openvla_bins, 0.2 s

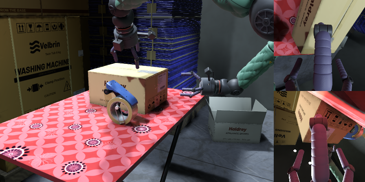R 205 -23 1166, -100 -2 9, -4 97 -23, 102. L -25 -125 1004, 12 64 76, -47 -63 61, 102. Camera 392, 0 -96 -29

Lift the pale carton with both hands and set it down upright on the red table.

127 128 128 128 128 128 255 128 129 128 128 128 128 255
